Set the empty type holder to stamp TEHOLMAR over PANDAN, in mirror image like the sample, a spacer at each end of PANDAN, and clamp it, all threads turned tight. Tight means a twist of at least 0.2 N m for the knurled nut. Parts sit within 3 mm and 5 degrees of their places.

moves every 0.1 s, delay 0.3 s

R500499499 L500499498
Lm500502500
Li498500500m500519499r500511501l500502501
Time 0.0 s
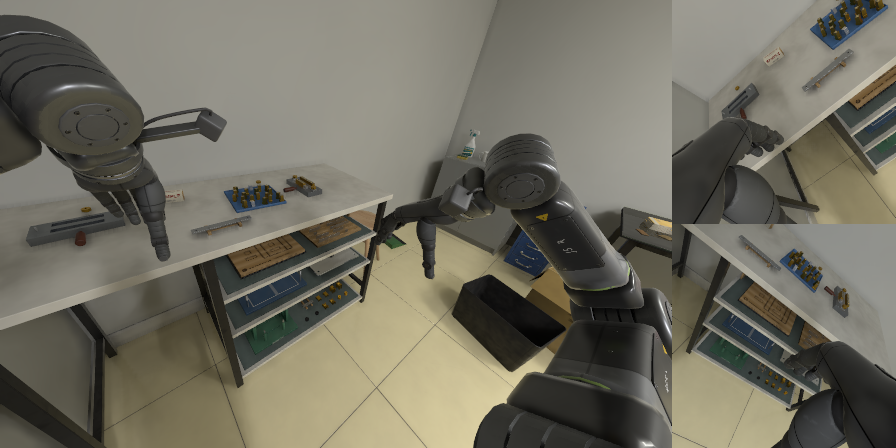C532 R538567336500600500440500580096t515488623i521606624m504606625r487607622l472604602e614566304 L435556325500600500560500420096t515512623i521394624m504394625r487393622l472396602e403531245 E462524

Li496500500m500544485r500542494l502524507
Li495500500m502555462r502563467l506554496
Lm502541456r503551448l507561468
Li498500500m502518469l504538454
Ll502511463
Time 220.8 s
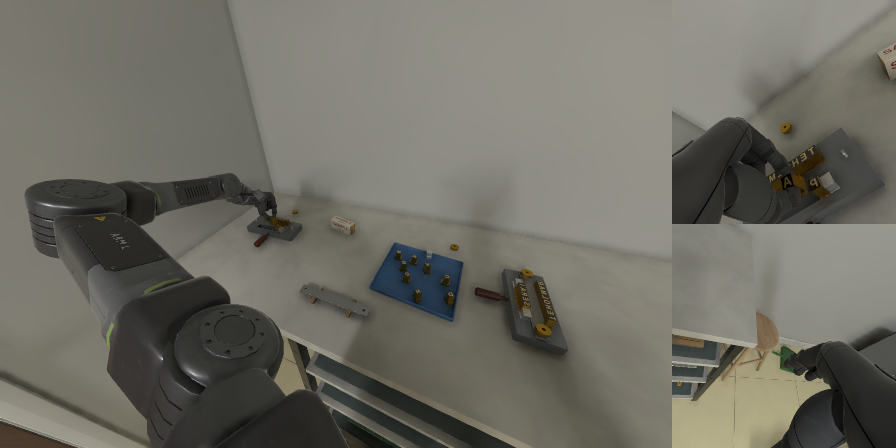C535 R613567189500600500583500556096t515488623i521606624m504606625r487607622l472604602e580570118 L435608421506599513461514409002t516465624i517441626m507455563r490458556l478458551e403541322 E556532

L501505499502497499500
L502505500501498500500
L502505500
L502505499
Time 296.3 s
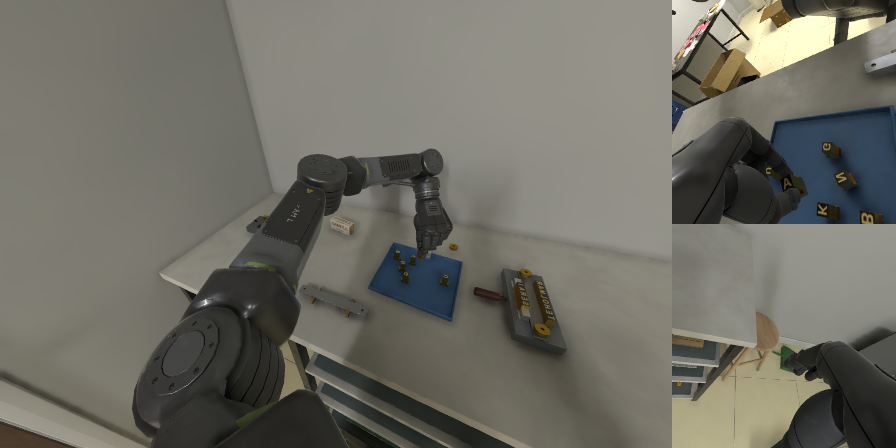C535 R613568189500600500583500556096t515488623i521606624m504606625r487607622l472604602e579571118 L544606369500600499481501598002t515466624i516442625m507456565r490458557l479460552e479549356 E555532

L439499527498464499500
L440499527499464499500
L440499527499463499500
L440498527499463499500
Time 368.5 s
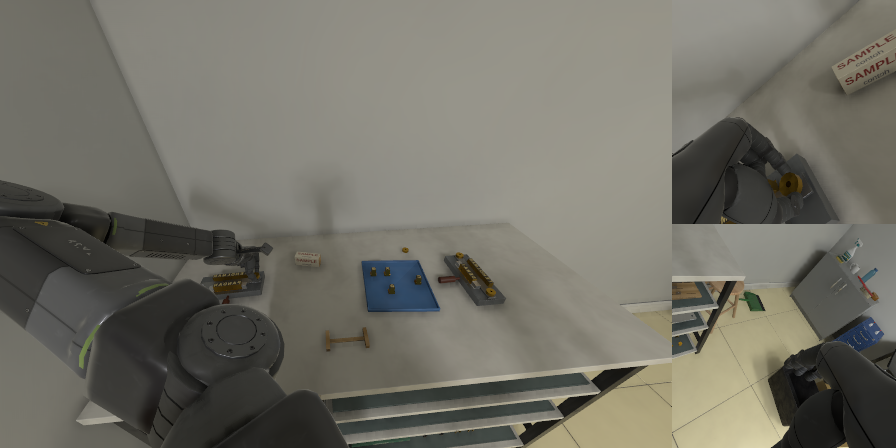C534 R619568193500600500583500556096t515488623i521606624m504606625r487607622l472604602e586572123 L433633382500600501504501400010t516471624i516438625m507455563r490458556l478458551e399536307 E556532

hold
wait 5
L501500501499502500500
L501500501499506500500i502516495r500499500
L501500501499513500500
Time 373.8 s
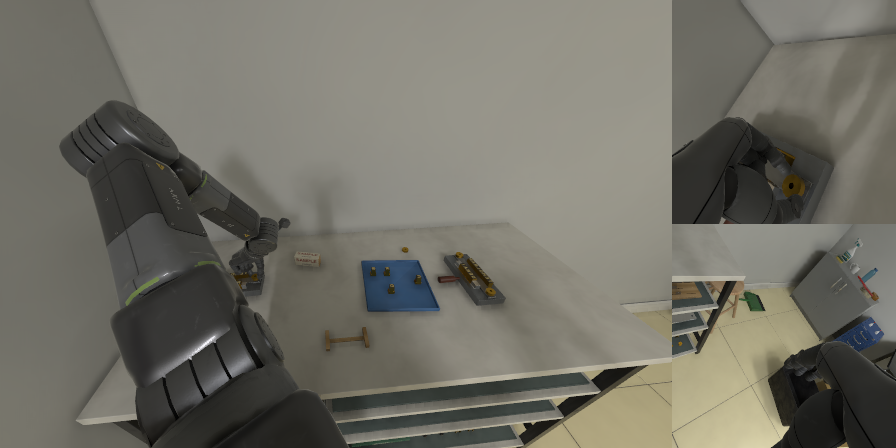C534 R619568193500600500583499556096t515488623i521606624m504606625r487607622l472604602e585572123 L432632381500600501596500472015t515474624i516434626m507455563r490457556l478458550e425524335 E556532

L501500499499440500500m499501507r500501506l501501504
L501499500500441500500m499500506r500500505
L502500500500441500500m500500502r500501503l500500502
L502500500500441500500m500500502r500500502
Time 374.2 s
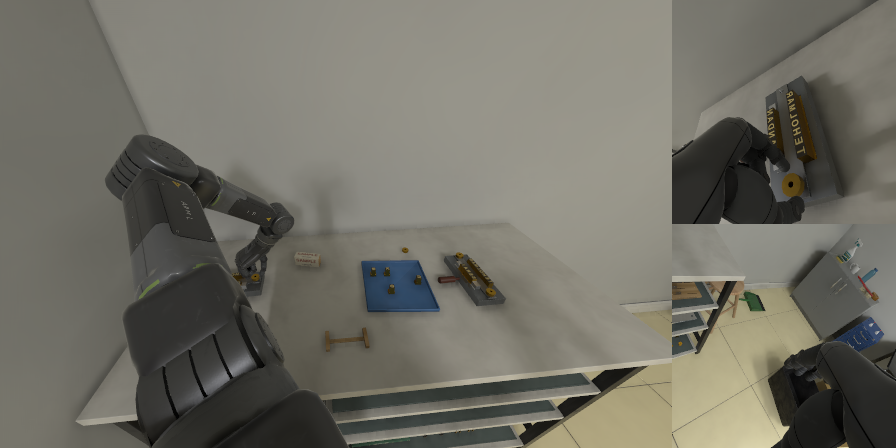C534 R619568193500600500583500556096t515488623i521606624m504606625r487607622l472604602e586572123 L432632381500600500585500552016t515475624i516431626m507457570r490460561l479460555e425536341 E556532

L501500500500441500500m500499502r500500502
L501499500500441500500l500500502
L501499500500440500500
L502498501500440500500r500500501
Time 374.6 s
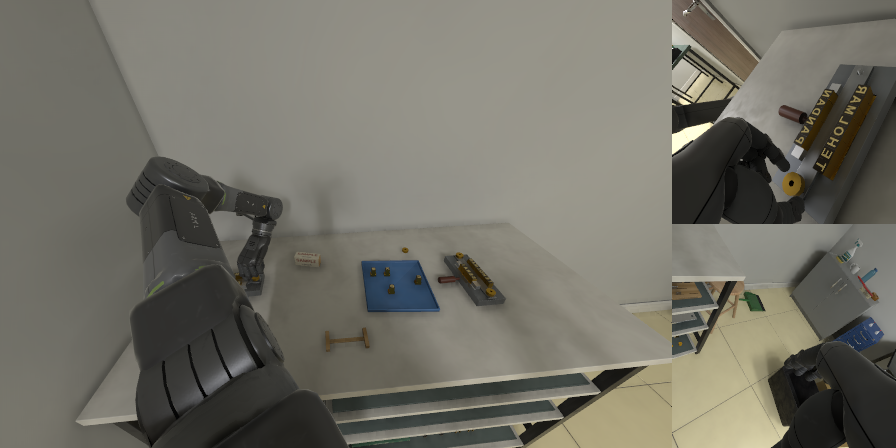C534 R619568193500600500583500556096t515488623i521606624m504606625r487607622l472604602e586572122 L432633381500600500521500598017t515475624i516431626m506457573r490460565l478460557e425544343 E556532

L502498501500441500500l501501501
L502499500500440500500
L501499500500440500500e489477483
L501498500501440500500
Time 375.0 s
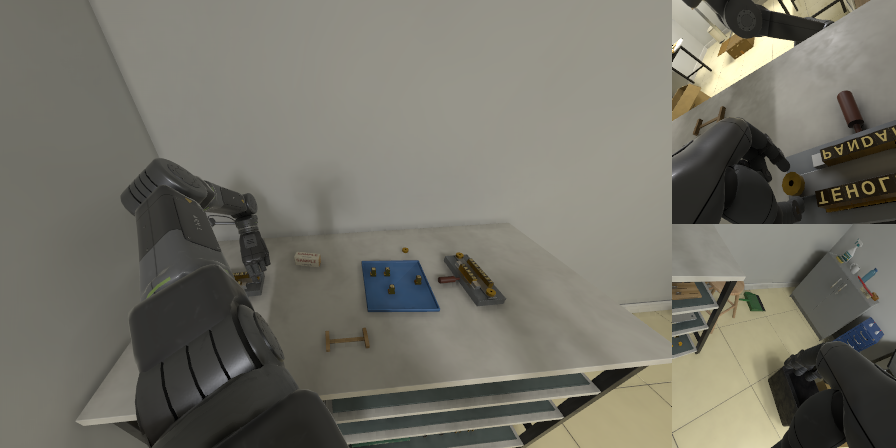C534 R619568193500600500583500556096t515488623i521606624m504606625r487607622l472604602e586572123 L432633381500600500443500582017t515475624i516431626m506456574r490460566l478460559e424542342 E556532

L501498500501440500500
L501499499500440500500i499500500
L502499499500440500500
L502499499501440500500
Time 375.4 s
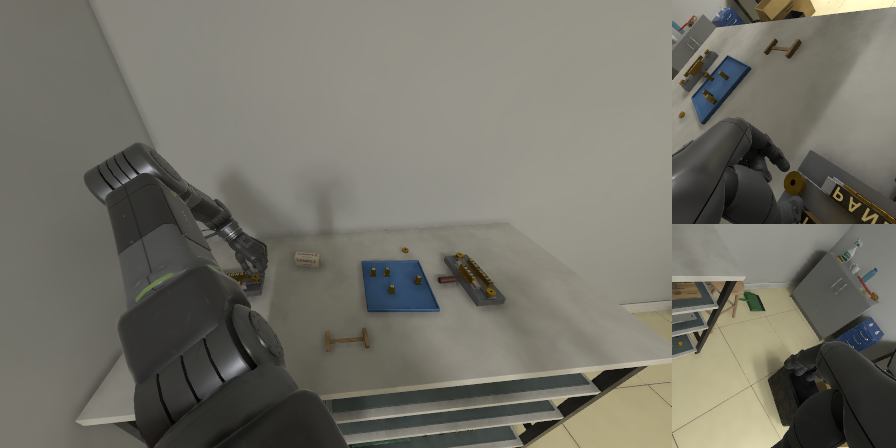C534 R619568193501600500583500556096t515488623i521606624m504606625r487607622l472604602e586572123 L432633382500600500401500515017t515475624i516431626m506456574r490460566l479461560e420532335 E556532

L501498500501440500500
L501498500501442500500
L501499500501447501500
L501500499500451501500e462522457
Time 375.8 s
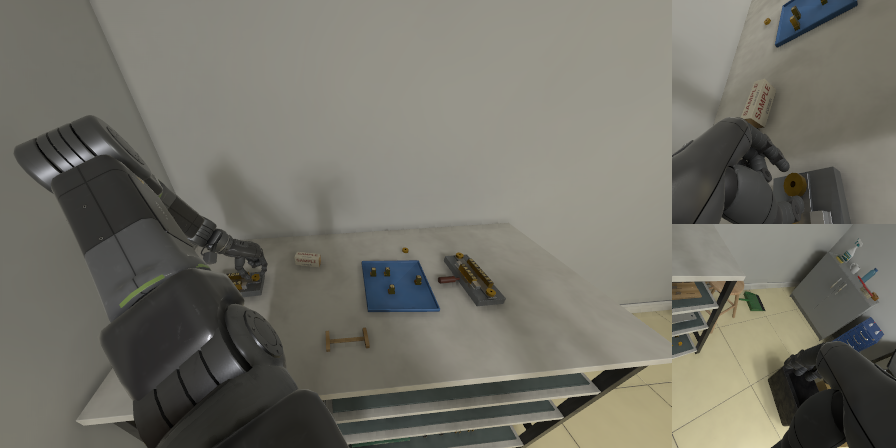C534 R619568193500600500583500556096t515488623i521606624m504606625r487607622l472604602e586572123 L432633382500600500422500438017t515475624i515431626m506456574r490460566l479461560e415522324 E556532

L500501499499459501500
L500501500500466501500
L500502501500476501500
L501503502500484501500
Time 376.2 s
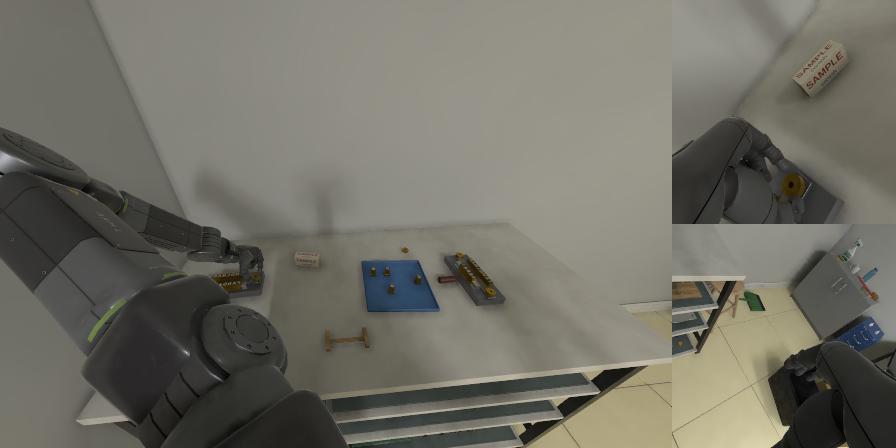C534 R619568193500600500583500556096t515488623i521606624m504606625r487607622l472604602e586572123 L432633381501600500478500402017t515475624i515431626m506456574r490460566l479461560e403528310 E556532

L501503501500491501500
hold
hold
hold
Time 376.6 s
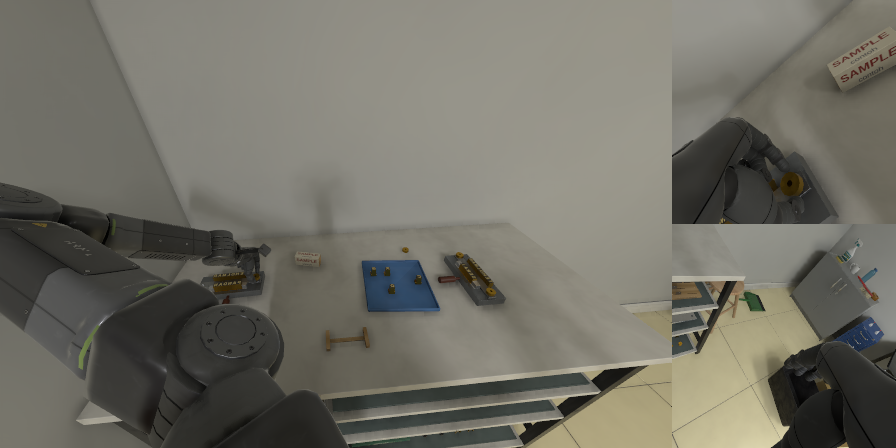C534 R619568193500600500583500556096t515488623i521606624m504606625r487607622l472604602e586572123 L432634381500600500504500400017t515475624i515431626m506456574r490460566l479461560e398537306 E556532

hold
L500498501t500496501i500507500
hold
L500498500500501500500t500495500i501507500
L501499500500504500500t500498499
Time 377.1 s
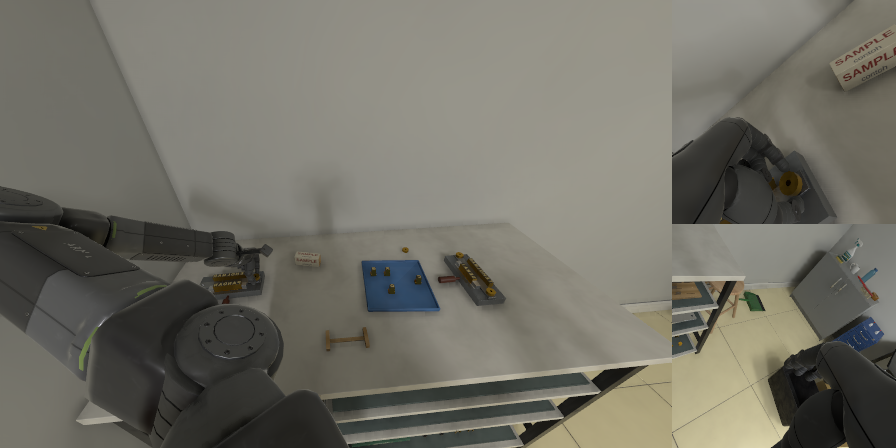C534 R619568193500600500583500556096t515488623i521606624m504606625r487607622l472604602e586572123 L432634381500600500504500400016t515474624i515432626m506456574r490460566l479461560e398537306 E556532

L501499500500512500500t500492497i501509497m500500499r500500499l500500499
L501500500500520500500t501486496i502516495m500500497r500500497l500500497
L501499500500531500500t502482495i503519493
L501499501500540500500t501483495m500500497r500500497l501500497
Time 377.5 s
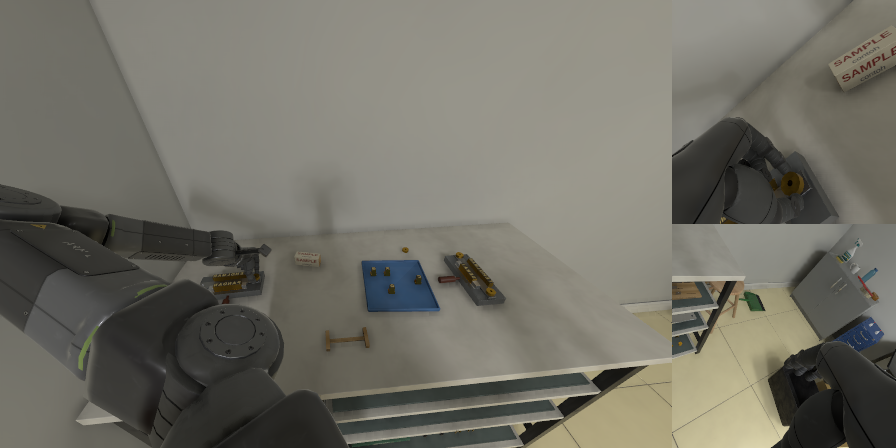C534 R619568193500600500583500556096t515488623i521606624m504606625r487607622l472604602e586572123 L432634381500600500494500400010t515471624i515436626m506456574r490460566l479461559e399535306 E556532

L501499502501548500500t499489497i502513496m500500497r500500497l501499498
L502499501500553500500t498487496i502514495m500500497r500500497l501499498e534487541
L502499500500557500500t499485496i503515495m500500497r500500497l500500498
L501499500499559500500t499482494i503517494m500500497r500500497l500500498
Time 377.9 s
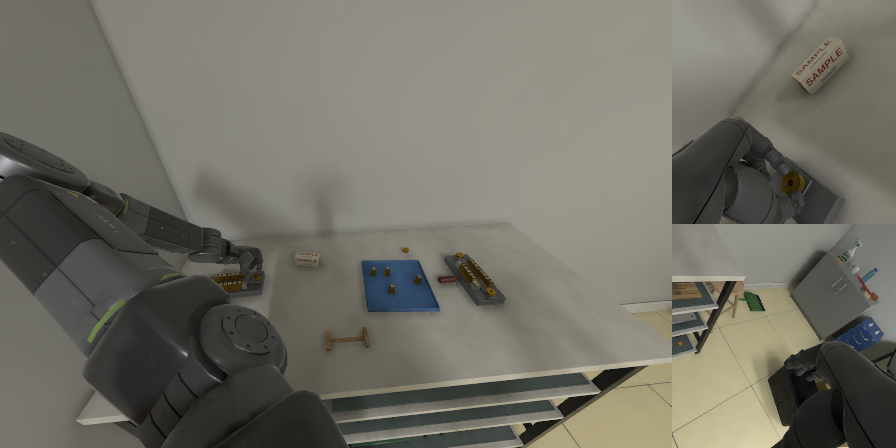C534 R619568193501600500583499556096t515488623i521606624m504606625r487607622l472604602e586572123 L432634382499600501449500414009t517471624i515438625m506456571r490460562l479461556e410523318 E556532

L501499500499560500500m500500497l500500498
L501499499499560500500t499483495m500500497r500499498l500499498
L501499499499559500500m500500497
L501499500499560500500
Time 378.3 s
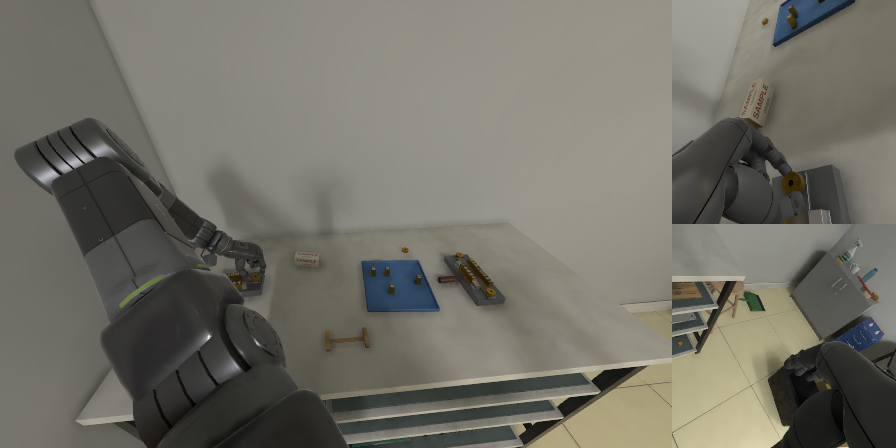C534 R619568193501600500583499556096t515488623i521606624m504606625r487607622l472604602e586572123 L432634381500600501403500476009t517470624i516437625m506456567r491460559l479460553e418527330 E556532

L500499500499559500500m500499498r499499499l500499499
L500499500500559500500
L501499500500559501500
L501499500500560501500t500485496r500499499
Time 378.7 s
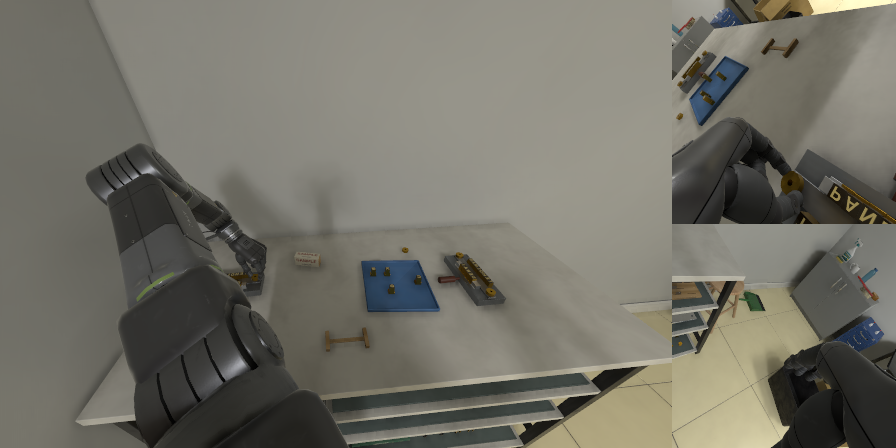C534 R619568193500600500583500556096t515488623i521606624m504606625r487607622l472604602e586572122 L432634381500600500416500554009t516470624i515437626m506455564r490459558l479459552e422539339 E556532

L501499500500560501500
L500499500500560501500
L500499500500560501500t500487496i503516495r500498499
L500499501500560501500t500486495i503518494
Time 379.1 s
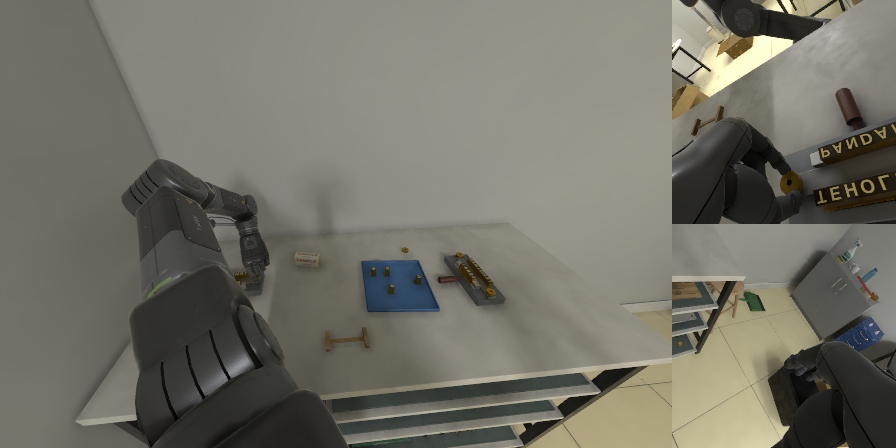C534 R619568193501600500583500556096t515488623i521606624m504606625r487607622l472604602e585572122 L432634381500600500481500598009t515470624i515437626m506455563r490458556l478458551e425545343 E556532

L500499501500560501500t501485495i503519494
L500499501500560500500e498481493
L500499501500560500500
L500499501500557500500
